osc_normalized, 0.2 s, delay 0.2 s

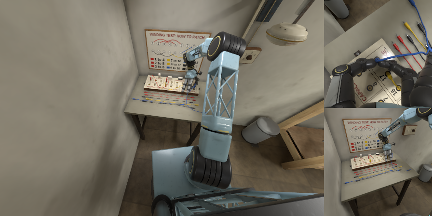R 748 -201 60, -38 -25 -89, -57 82 1, 3, tips 0 -16 158, 30 126 156, 0 10 160, -30 126 156. Base. Camera 13 195 786, 58 -7 -81, -12 -99 0

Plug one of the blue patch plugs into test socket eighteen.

[0.001, 0.001, -0.019, 0.000, 0.000, 0.000, 1.00, 0.000, 0.000, 0.000, 0.000, 0.000, 0.000, 0.000, 0.000, 0.000, 0.000, 0.000, 0.000, 0.000, 0.000, 0.000]
